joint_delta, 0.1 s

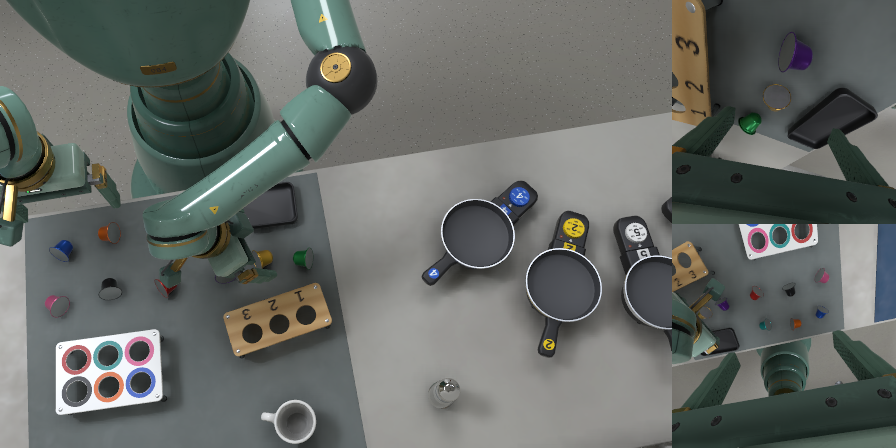R joints 123 28 -103 100 -101 103 -143, 464 -102 266, 0 0 -100, 0 -100 0, 110. L joints 91 12 -102 77 128 -124 38, 488 114 66, -14 39 -91, -95 -31 1, 110. Torso joints 315. Camera 846 188 1087, -34 6 -94, 17 98 0

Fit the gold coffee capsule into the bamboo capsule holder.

L494493502483494501490460
